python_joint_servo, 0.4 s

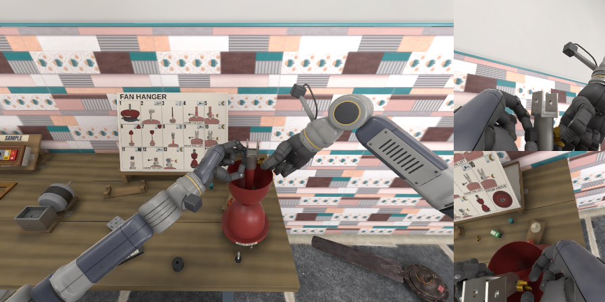R joints 44 86 -67 86 100 -81 84, 518 -84 1031, -29 79 -54, 74 -17 -65, 7, tips 18 32 106, 18 63 108, 6 44 70, -10 41 62, -21 39 56. L joints 42 48 -80 103 5 -7 81, 538 -48 1044, 34 -88 -31, -67 0 -74, 5, tips 17 -32 107, 21 -59 109, 6 -45 63, -10 -43 56, -22 -42 51. Torso joints 502. Base. Head 0 36. Camera 121 0 1379, 81 0 -59, 0 -100 0
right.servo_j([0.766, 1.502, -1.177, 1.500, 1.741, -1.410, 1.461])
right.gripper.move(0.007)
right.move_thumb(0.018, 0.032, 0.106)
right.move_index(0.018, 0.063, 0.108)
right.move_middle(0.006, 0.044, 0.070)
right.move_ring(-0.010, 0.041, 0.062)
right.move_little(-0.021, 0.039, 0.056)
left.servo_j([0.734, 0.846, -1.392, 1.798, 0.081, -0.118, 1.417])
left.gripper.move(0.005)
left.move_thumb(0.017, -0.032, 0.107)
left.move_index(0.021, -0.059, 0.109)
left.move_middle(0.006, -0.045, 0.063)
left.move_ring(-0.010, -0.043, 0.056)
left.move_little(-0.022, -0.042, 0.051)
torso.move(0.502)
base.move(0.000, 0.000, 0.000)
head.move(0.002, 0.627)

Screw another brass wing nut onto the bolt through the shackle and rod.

right.servo_j([0.878, 1.391, -1.141, 1.613, 1.676, -1.251, 1.286])
right.move_thumb(0.018, 0.031, 0.106)
right.move_index(0.018, 0.063, 0.107)
right.move_middle(0.006, 0.044, 0.074)
right.move_ring(-0.010, 0.041, 0.065)
right.move_little(-0.021, 0.039, 0.059)
left.servo_j([0.733, 1.020, -1.434, 1.841, 0.284, -0.298, 1.557])
left.gripper.move(0.000)
left.move_thumb(0.018, -0.047, 0.099)
left.move_index(0.022, -0.043, 0.098)
left.move_middle(0.006, -0.045, 0.062)
